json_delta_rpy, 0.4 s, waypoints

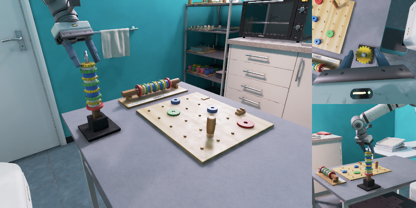R 414 319 256, 14 -48 -87, -96 -29 0, 60. Base. Camera 227 -328 389, 51 75 -42, 81 -58 -4

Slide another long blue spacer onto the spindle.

{"arm": {"position": {"x": -5.6, "y": 29.3, "z": 11.2}, "rotation": {"roll": 0.0, "pitch": 0.0, "yaw": 0.2}, "grip": 0.47}, "base": {"forward": 0.2, "left": 0.0, "turn_left": 0.0}}
